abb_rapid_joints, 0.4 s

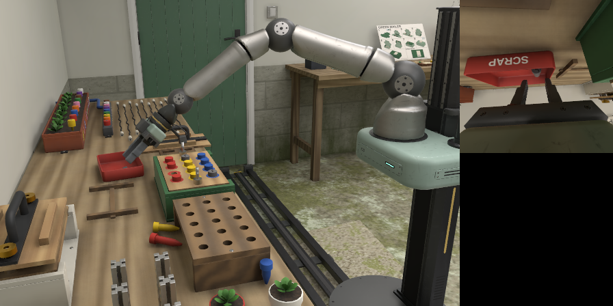R joints 34 65 32 69 -7 8 -32, 829 -167 57, 75 11 -66, -14 99 1, 36. Torso joints 501. Camera 849 1090 486, -24 -91 -33, -96 26 -3
MoveAbsJ [34.2,65.2,32.3,68.8,-6.7,8.0,-31.9], vmax, fine, tool0;
g_MoveTo 35.6;
Set_torso [501.4];

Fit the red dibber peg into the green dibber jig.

MoveAbsJ [34.8,62.7,32.3,71.3,-6.3,8.0,-31.4], vmax, fine, tool0;
